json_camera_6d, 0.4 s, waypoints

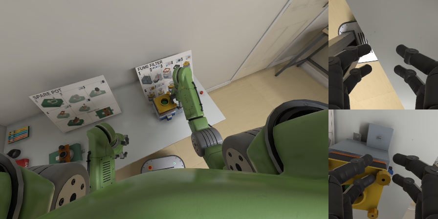R 85 -42 794, 0 45 89, 63 69 -35, 29, tips 18 -23 147, 18 22 146, -18 22 147, -18 -22 147. L -220 204 651, 0 45 89, 2 -89 45, 37, tips 19 26 146, 18 -26 147, -18 -26 147, -18 26 147. Base. Camera 854, 0 -45 -89
{"right": {"position": [0.085, -0.042, 0.794], "rotation": [0.778, -0.560, 0.283, 0.628, 0.693, -0.355], "gripper": 0.029, "thumb": [0.018, -0.023, 0.147], "index": [0.018, 0.022, 0.146], "middle": [-0.018, 0.022, 0.147], "ring": [-0.018, -0.022, 0.147]}, "left": {"position": [-0.220, 0.204, 0.651], "rotation": [-1.000, -0.016, 0.008, 0.018, -0.892, 0.451], "gripper": 0.037, "thumb": [0.019, 0.026, 0.146], "index": [0.018, -0.026, 0.147], "middle": [-0.018, -0.026, 0.147], "ring": [-0.018, 0.026, 0.147]}, "base": [0.000, 0.000, 0.000]}

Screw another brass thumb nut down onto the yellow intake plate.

{"right": {"position": [0.071, -0.048, 0.797], "rotation": [-0.041, -0.893, 0.447, 0.999, -0.040, 0.013], "gripper": 0.029, "thumb": [0.018, -0.023, 0.147], "index": [0.018, 0.023, 0.146], "middle": [-0.018, 0.022, 0.147], "ring": [-0.018, -0.022, 0.147]}, "left": {"position": [-0.220, 0.204, 0.651], "rotation": [-1.000, -0.016, 0.007, 0.018, -0.892, 0.452], "gripper": 0.037, "thumb": [0.019, 0.027, 0.146], "index": [0.018, -0.027, 0.147], "middle": [-0.018, -0.026, 0.146], "ring": [-0.018, 0.026, 0.146]}, "base": [0.000, 0.000, 0.000]}
